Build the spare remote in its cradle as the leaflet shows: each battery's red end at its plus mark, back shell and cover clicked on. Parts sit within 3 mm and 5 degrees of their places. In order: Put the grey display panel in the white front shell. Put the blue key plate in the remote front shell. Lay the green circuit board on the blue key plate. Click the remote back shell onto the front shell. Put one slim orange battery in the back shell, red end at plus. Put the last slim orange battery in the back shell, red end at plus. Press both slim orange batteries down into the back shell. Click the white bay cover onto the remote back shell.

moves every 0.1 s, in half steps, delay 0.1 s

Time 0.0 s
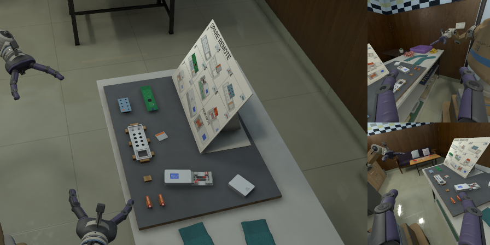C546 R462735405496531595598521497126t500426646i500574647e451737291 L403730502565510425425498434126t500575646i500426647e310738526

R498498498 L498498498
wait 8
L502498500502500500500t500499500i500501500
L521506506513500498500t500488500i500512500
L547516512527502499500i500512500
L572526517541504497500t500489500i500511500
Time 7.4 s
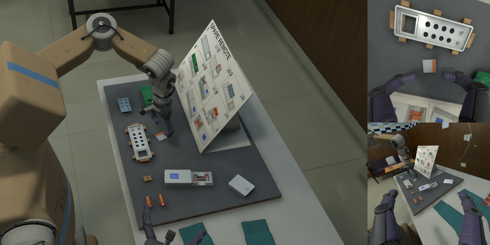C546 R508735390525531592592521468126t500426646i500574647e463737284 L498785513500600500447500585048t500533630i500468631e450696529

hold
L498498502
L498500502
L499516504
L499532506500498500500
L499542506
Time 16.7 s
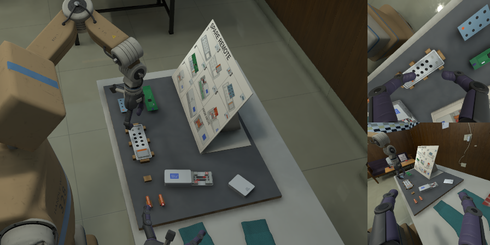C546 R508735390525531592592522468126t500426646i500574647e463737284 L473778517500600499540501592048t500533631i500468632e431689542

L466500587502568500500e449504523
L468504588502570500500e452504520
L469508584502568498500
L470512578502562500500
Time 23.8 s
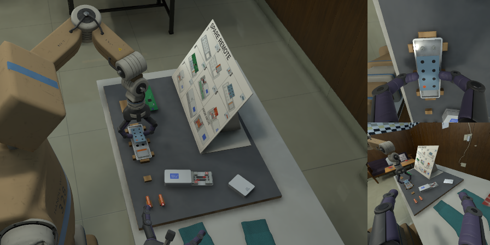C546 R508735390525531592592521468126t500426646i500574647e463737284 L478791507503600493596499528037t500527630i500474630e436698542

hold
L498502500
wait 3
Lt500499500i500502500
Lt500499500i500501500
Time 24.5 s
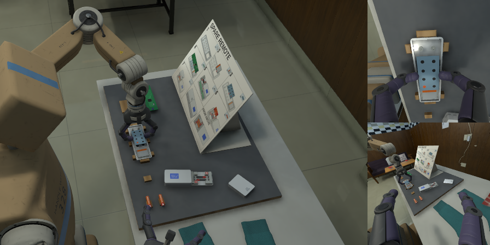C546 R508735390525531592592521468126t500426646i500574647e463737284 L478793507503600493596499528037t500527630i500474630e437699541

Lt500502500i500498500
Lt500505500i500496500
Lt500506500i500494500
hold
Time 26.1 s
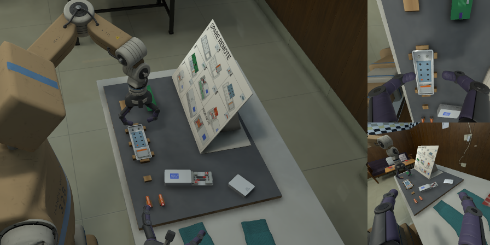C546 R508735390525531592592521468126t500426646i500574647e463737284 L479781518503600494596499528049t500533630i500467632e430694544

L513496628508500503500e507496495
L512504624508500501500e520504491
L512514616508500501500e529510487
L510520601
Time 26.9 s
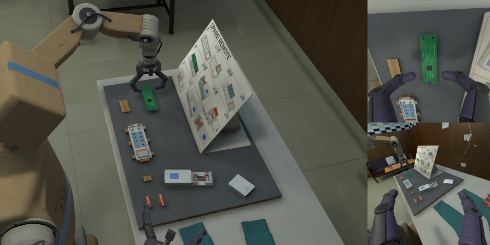C546 R508735390525531592592521468126t500426646i500574647e463737284 L484784561500600499596501528049t500533630i500467632e436696541

hold
hold
hold
hold
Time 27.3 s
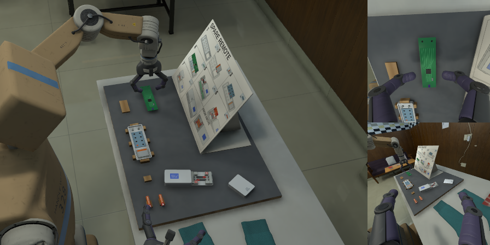C546 R508735390525531592592521468126t500426646i500574647e463737284 L484785562500600500596500528049t500533630i500467632e436697541

hold
L498498498
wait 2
L498496498
hold
L496500497
L496516499
L494532499e506532503
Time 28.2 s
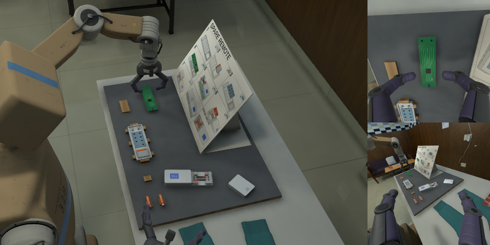C546 R508735390525531592592521468126t500426646i500574647e463737284 L485785561500600500596500528049t500533630i500467632e436697541

L496540499
L496538499
L498530500
L498520498
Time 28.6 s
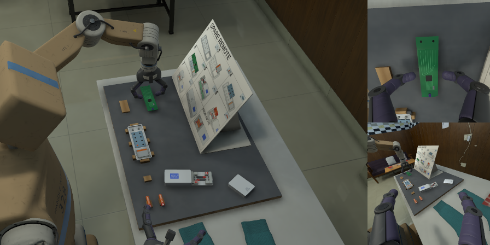C546 R508735390525531592592521468126t500426646i500574647e463737284 L484793561500600500596500528049t500533630i500467632e437703542

L496510499
L496502499
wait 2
L498496500502500500500t500495500i500505499
hold
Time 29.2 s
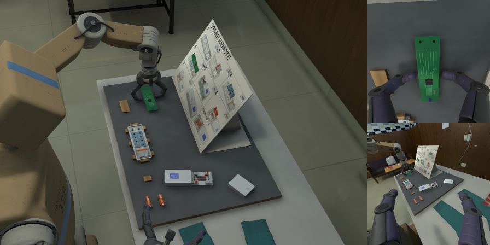C546 R508735390525531592592521468126t500426646i500574647e463737284 L484796561500600500596500528049t500533630i500467632e437705542

hold
L498498498t500493500i500505500
Li500505500
Li500505500
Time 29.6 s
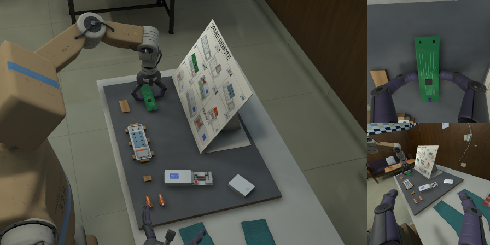C546 R508735390525531592592521468126t500426646i500574647e463737284 L484796561500600501596500528039t500527630i500472631e437705542

Lt500500499i500503499
Li500504498
hold
Lt500498499
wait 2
L496490499
L496480497
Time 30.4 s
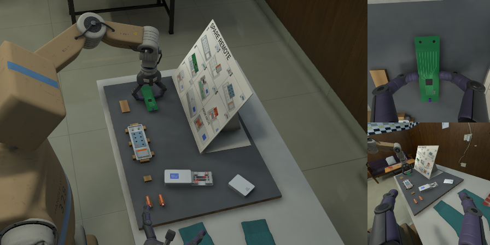C546 R508735390525531592592521468126t500426646i500574647e463737284 L484796561500600501596500528036t500527630i500474630e437705542

L496460489
L495444473498500500500
L489440435496500499500
L482446397494500499500
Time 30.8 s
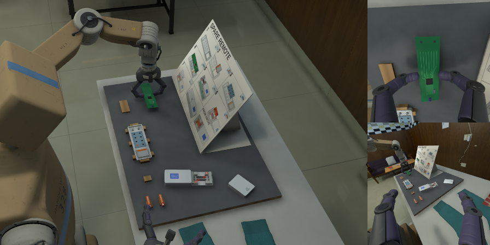C546 R508735390525531592592521468126t500426646i500574647e463737284 L484789559500600500596500528035t500526630i500475630e435700543

L480464376494500499500
L479484370494500499500e490480500
L478500364492500499500
L477506366492500501500
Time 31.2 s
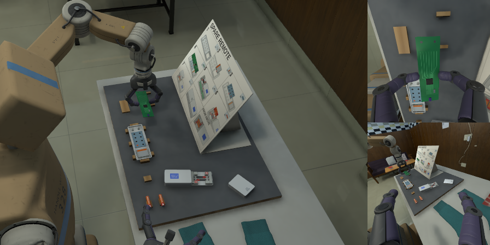C546 R508735390525531592592521468126t500426646i500574647e463737284 L481782536502600498596499528035t500526630i500475630e429695545

L480514374492500501500
L482522387492500501500
L485526416
L490524452
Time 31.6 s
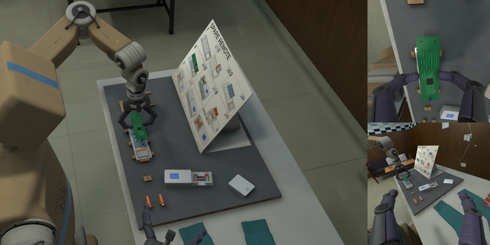C546 R508735390525531592592522468126t500426646i500574647e463737284 L477785510502600494596499528034t500526630i500475630e433696543

L494514479496500499500
L497504491
hold
hold
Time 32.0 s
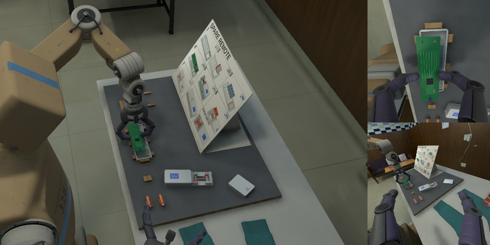C546 R508735390525531592592521468126t500426646i500574647e463737284 L476788503503600492596500528034t500526630i500475630e436698542

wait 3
L498498502
hold
hold
Lt500498499i500502500
hold
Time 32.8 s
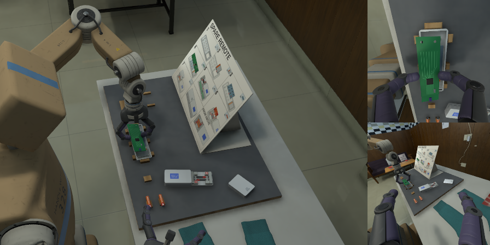C546 R508735390525531592592522468126t500426646i500574647e463737284 L476788503503600492596500528034t500526630i500475630e436698542

L500500502
L507508505502500500500i500503499
L515518507504500501500t500499500
L511522504t500499500
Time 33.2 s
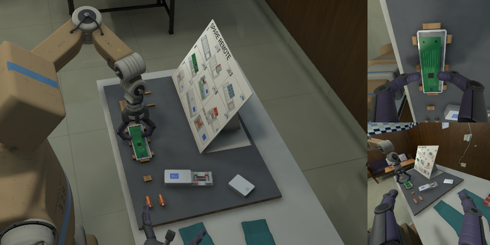C546 R508735390525531592592521468126t500426646i500574647e463737284 L477789504502600492596500528030t500524629i500477630e437699541

L504518503t500497501i500504501
L498508502500498498500t500496501
Lt500496501i500504501
Lt500497500i500505500
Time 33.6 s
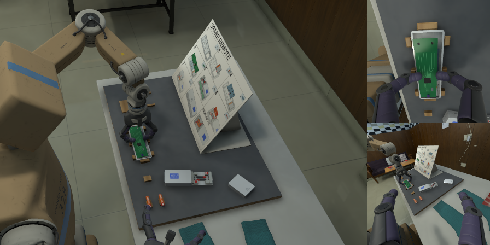C546 R508735390525531592592521468126t500426646i500574647e463737284 L478793505502600493596499528024t500521630i500480630e439701540

Lt500497500i500505500
Lt500497500i500505500
Lt500509500i500489500
Lt500516501i500482501
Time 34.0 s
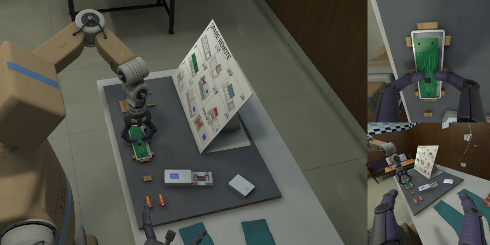C546 R508735390525531592592522468126t500426646i500574647e463737284 L478793505503600493596499529015t500517630i500485630e439701540

hold
hold
hold
hold
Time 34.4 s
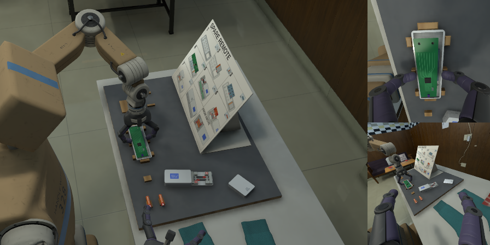C546 R508735390525531592592522468126t500426646i500574647e463737284 L478793505503600493596499529048t500533631i500468631e439701540

hold
hold
L498470500
L498442500
L498430500
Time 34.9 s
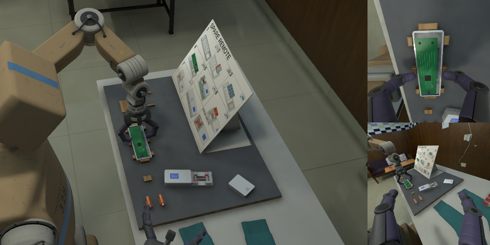C546 R508735390525531592592522468126t500426646i500574647e463737284 L478789504503600493596499528050t500533631i500467631e438700540

L498438500e491458494
L498460502
hold
hold
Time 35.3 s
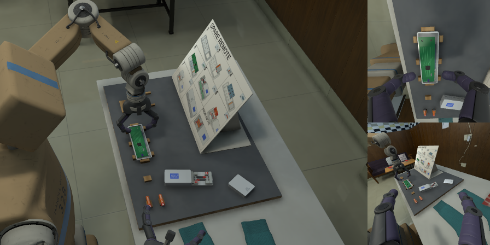C546 R508735390525531592592522468126t500426646i500574647e463737284 L478779505503600494596499529050t500533631i500467631e436692540

hold
Lt500501502i500498502
Lt500509509i500490509
Lt500524515i500475515
Lt500533513i500469514
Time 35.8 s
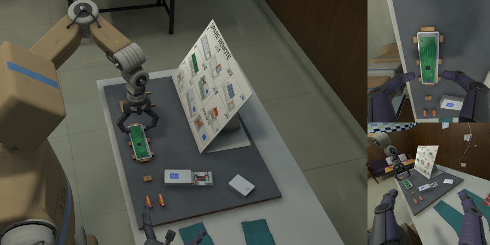C546 R508735390525531592592521468126t500426646i500574647e463737284 L478779505503600493596499529055t500536634i500464634e436692540

Lt500531506i500474507
Li500482501
Lt500508499
hold
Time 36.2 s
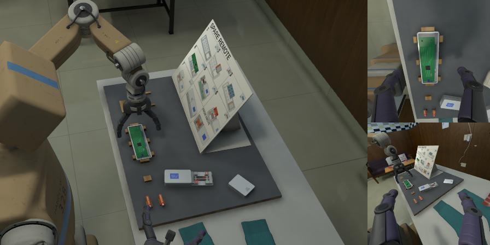C546 R508735390525531592592521468126t500426646i500574647e463737284 L478779505503600493596499529125t500572647i500431647e436692540

hold
L473500491501500504500
L448504483503500507500
L431514477504502509500
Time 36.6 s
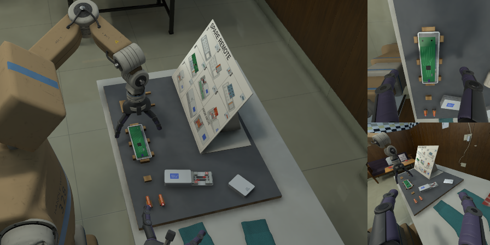C546 R508735390525531592592522468126t500426646i500574647e463737284 L477779504502600494596500528126t500575646i500426647e436692540

L425526476506502511500e507492493
L436528480504502511500e512492488
L456524486503500509500
L479518494
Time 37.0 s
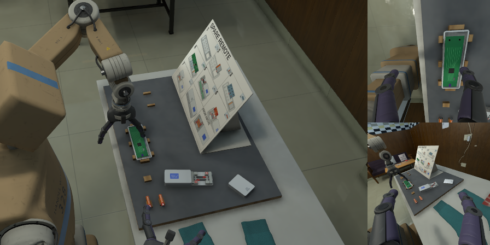C546 R508735390525531592592521468126t500426646i500574647e463737284 L463784500495600498596505527126t500575646i500426647e436692539

L490514498
hold
L498500502
hold
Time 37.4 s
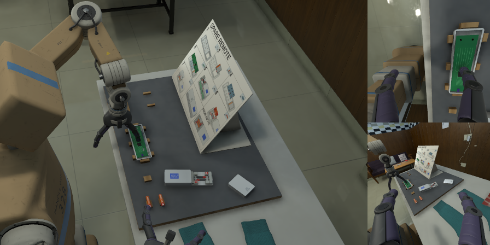C546 R508735390525531592592522468126t500426646i500574647e463737284 L460787499493600498596507528126t500575646i500426647e437693539

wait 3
L500498500500502498500
hold
hold
L498496502
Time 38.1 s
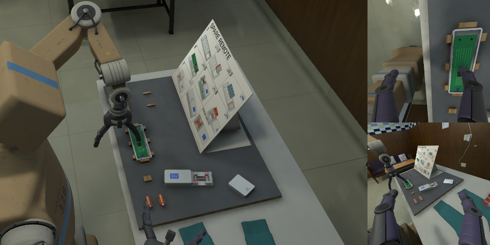C546 R508735390525531592592522468126t500426646i500574647e463737284 L460787499494600498596506527126t500575646i500426647e437693539

L499498504
L501498504
L503498505
hold
L502498502
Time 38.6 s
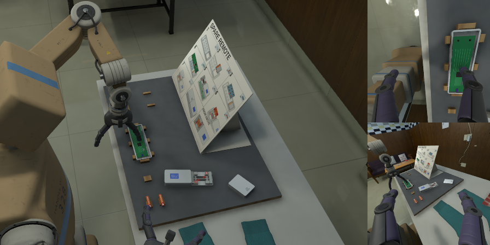C546 R508735390525531592592522468126t500426646i500574647e463737284 L461787499494600498596507527126t500575646i500426647e437693539

hold
hold
hold
L498490500500498502500
L500482502
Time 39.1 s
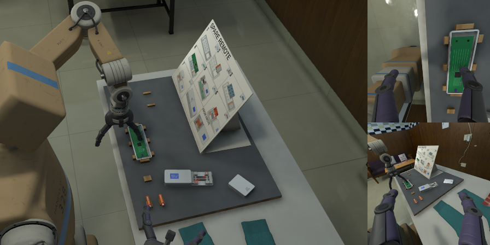C546 R508735390525531592592521468126t500426646i500574647e463737284 L461787500494600498596507527126t500575646i500426647e437693539

L504476503
L509476504
L519478506
L525482509
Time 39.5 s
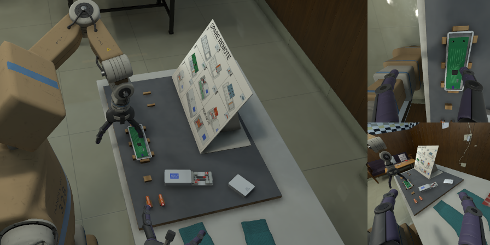C546 R508735390525531592592521468126t500426646i500574647e463737284 L462783500493600498596507528126t500575646i500426647e436691539

L515490505
hold
L498498500
hold
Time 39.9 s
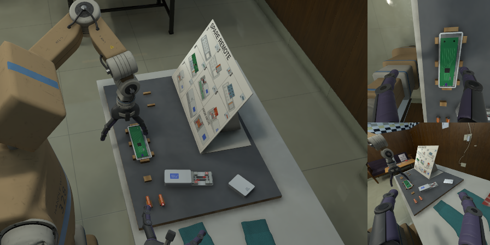C546 R508735390525531592592522468126t500426646i500574647e463737284 L466781501493600498596508528126t500575646i500426647e437690538

hold
L483504495
L468512488500500498500
L466520488
L475524491
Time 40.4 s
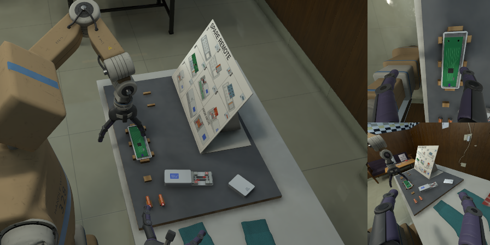C546 R508735390525531592592522468126t500426646i500574647e463737284 L463783500493600498596507528126t500575646i500426647e437691539

L487522496
L494514499
hold
hold
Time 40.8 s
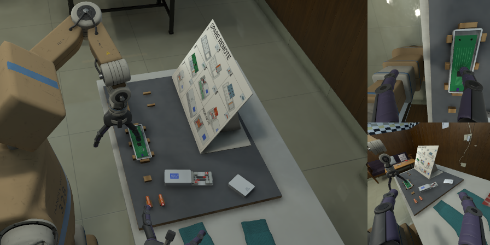C546 R508735390525531592592522468126t500426646i500574647e463737284 L460787499493600498596507528126t500575646i500426647e437694539

hold
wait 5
L500498502
L501498504
L501498504
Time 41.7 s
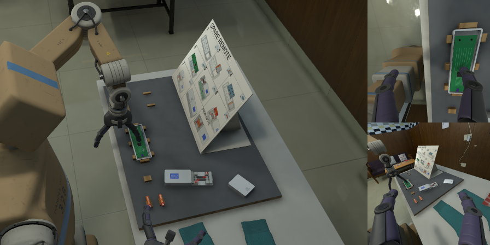C546 R508735390525531592592521468126t500426646i500574647e463737284 L460787499494600498596507528126t500575646i500426647e437694540

L501498504
L504498503
L502498502
hold
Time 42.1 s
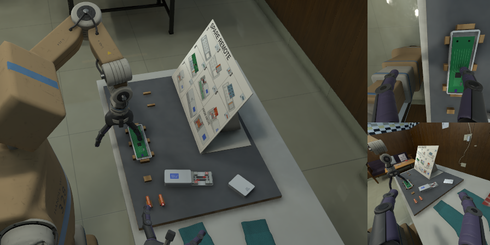C546 R508735390525531592592521468126t500426646i500574647e463737284 L461787500493600498596507528126t500575646i500426647e437694540

hold
L498490502500502500500
L500482502
L504476501
L510474502
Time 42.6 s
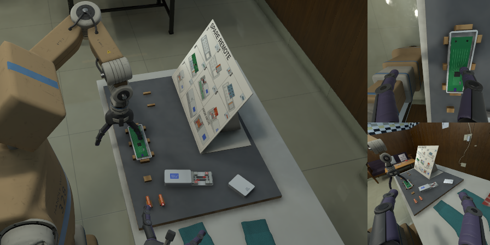C546 R508735390525531592592521468126t500426646i500574647e463737284 L461786500493600498596507527126t500575646i500426647e437693540

L517478505
L525482509
L517490507
hold
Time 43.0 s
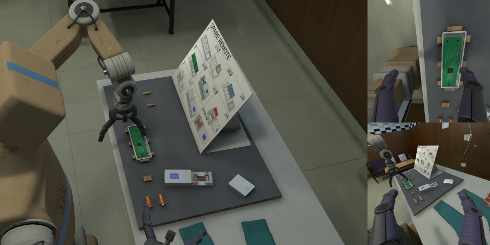C546 R508735390525531592592522468126t500426646i500574647e463737284 L465782501493600498596507527126t500575646i500426647e437691539

hold
hold
hold
L481504494
L466512488
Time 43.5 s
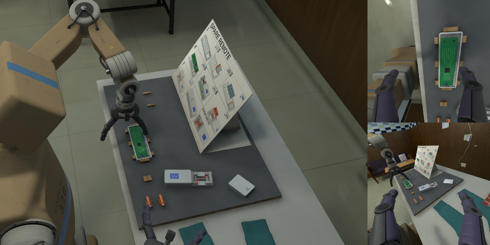C546 R508735390525531592592521468126t500426646i500574647e463737284 L466781501493600498596507527126t500575646i500426647e437691539

L466520488
L477524492500498500500
L487520496
L494514499
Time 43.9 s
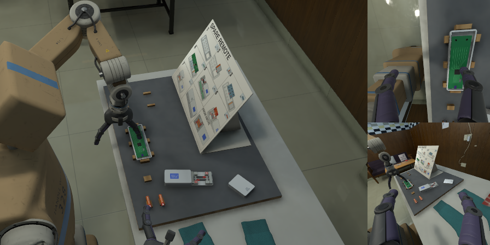C546 R508735390525531592592521468126t500426646i500574647e463737284 L461785499493600498596507527126t500575646i500426647e437693540

hold
hold
hold
hold
L496500501
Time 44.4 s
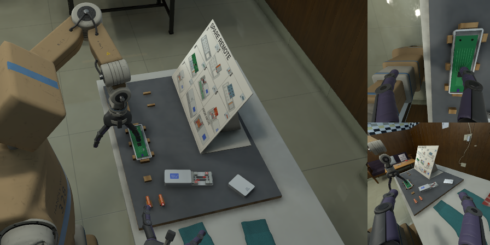C546 R508735390525531592592521468126t500426646i500574647e463737284 L460787499493600498596507528126t500575646i500426647e437695540

hold
hold
L500498500
L502498502
L501500504
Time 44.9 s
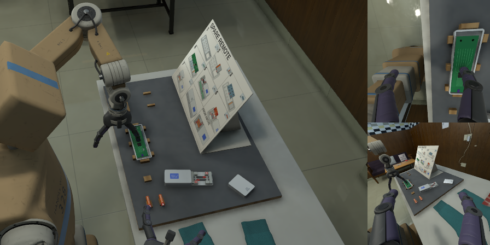C546 R508735390525531592592521468126t500426646i500574647e463737284 L460788499493600498596507528126t500575646i500426647e437695540

L501500504
L501498504
L501498504
L502500502
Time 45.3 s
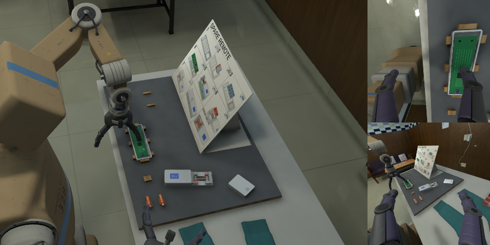C546 R508735390525531592592521468126t500426646i500574647e463737284 L461788500493600498596507528126t500575646i500426647e437695540

hold
hold
hold
L498490502
L498482502500502500500
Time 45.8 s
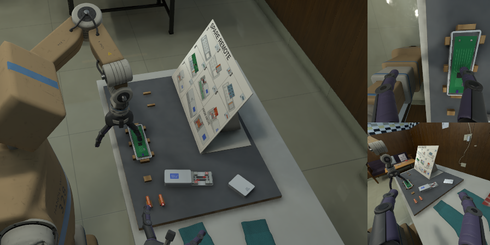C546 R508735390525531592592521468126t500426646i500574647e463737284 L461788500493600498596507528126t500575646i500426647e437695540

L504476503
L510474502
L519478506
L525482509
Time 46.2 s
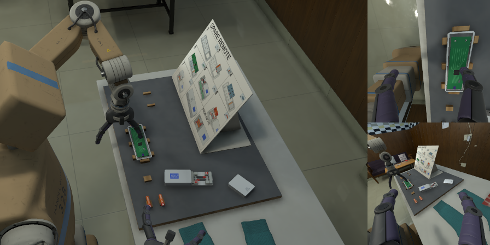C546 R508735390525531592592521468126t500426646i500574647e463737284 L462784500493600498596507527126t500575646i500426647e437693540

L517490507
hold
L498498500
hold
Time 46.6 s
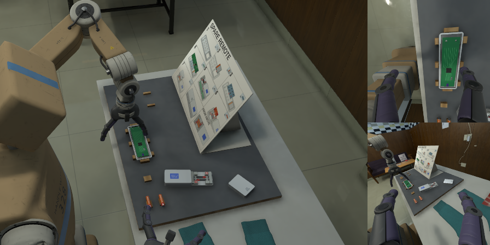C546 R508735390525531592592522468126t500426646i500574647e463737284 L466782501493600498596507527126t500575646i500426647e437692539

hold
hold
L514496488499516496500t500488500i500512500
L531492477498534489500
L544490467499550484500t500489499i500511499
